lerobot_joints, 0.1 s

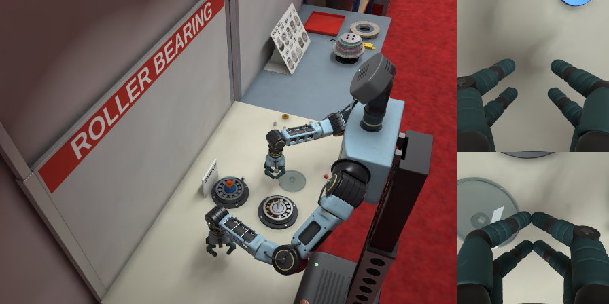R joints 19 22 -44 100 29 -98 22, 403 -114 77, 0 0 -100, 92 39 0, 0, tips 19 -9 129, 19 6 129, -19 7 129, -19 -7 129. L joints 24 43 -32 86 48 -87 49, 470 332 83, 0 0 -100, -87 -49 0, 37, tips 18 27 131, 19 -27 131, -19 -26 131, -19 26 131. Torso joints 882. Base. Camera 49 1047 1499, 31 -62 -72, -92 -40 -5
{"right_j1.pos": 19.3, "right_j2.pos": 21.9, "right_j3.pos": -44.3, "right_j4.pos": 99.8, "right_j5.pos": 28.9, "right_j6.pos": -98.0, "right_j7.pos": 21.9, "right_grip.pos": 0, "right_thumb_x.pos": 19.0, "right_thumb_y.pos": -8.9, "right_thumb_z.pos": 129.4, "right_index_x.pos": 18.6, "right_index_y.pos": 6.1, "right_index_z.pos": 128.8, "right_middle_x.pos": -18.6, "right_middle_y.pos": 7.2, "right_middle_z.pos": 129.1, "right_ring_x.pos": -18.6, "right_ring_y.pos": -7.2, "right_ring_z.pos": 129.2, "left_j1.pos": 23.6, "left_j2.pos": 43.2, "left_j3.pos": -32.3, "left_j4.pos": 85.8, "left_j5.pos": 48.0, "left_j6.pos": -87.4, "left_j7.pos": 49.0, "left_grip.pos": 33, "left_thumb_x.pos": 18.4, "left_thumb_y.pos": 26.5, "left_thumb_z.pos": 130.8, "left_index_x.pos": 18.6, "left_index_y.pos": -26.5, "left_index_z.pos": 131.1, "left_middle_x.pos": -18.6, "left_middle_y.pos": -26.3, "left_middle_z.pos": 130.8, "left_ring_x.pos": -18.6, "left_ring_y.pos": 26.2, "left_ring_z.pos": 130.7, "t1.pos": 882.4, "forward.pos": 0.0, "left.pos": 0.0, "turn_left.pos": 0.0}

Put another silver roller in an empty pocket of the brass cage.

{"right_j1.pos": 19.3, "right_j2.pos": 21.8, "right_j3.pos": -44.2, "right_j4.pos": 99.7, "right_j5.pos": 29.0, "right_j6.pos": -97.8, "right_j7.pos": 21.9, "right_grip.pos": 6, "right_thumb_x.pos": 19.0, "right_thumb_y.pos": -11.7, "right_thumb_z.pos": 131.1, "right_index_x.pos": 18.6, "right_index_y.pos": 11.9, "right_index_z.pos": 131.4, "right_middle_x.pos": -18.6, "right_middle_y.pos": 11.8, "right_middle_z.pos": 131.5, "right_ring_x.pos": -18.6, "right_ring_y.pos": -11.7, "right_ring_z.pos": 131.5, "left_j1.pos": 23.6, "left_j2.pos": 43.2, "left_j3.pos": -32.3, "left_j4.pos": 85.8, "left_j5.pos": 48.0, "left_j6.pos": -87.3, "left_j7.pos": 48.9, "left_grip.pos": 33, "left_thumb_x.pos": 18.4, "left_thumb_y.pos": 26.6, "left_thumb_z.pos": 130.7, "left_index_x.pos": 18.6, "left_index_y.pos": -27.0, "left_index_z.pos": 131.0, "left_middle_x.pos": -18.6, "left_middle_y.pos": -25.8, "left_middle_z.pos": 131.0, "left_ring_x.pos": -18.6, "left_ring_y.pos": 25.9, "left_ring_z.pos": 130.7, "t1.pos": 882.4, "forward.pos": -0.1, "left.pos": -0.1, "turn_left.pos": 0.0}
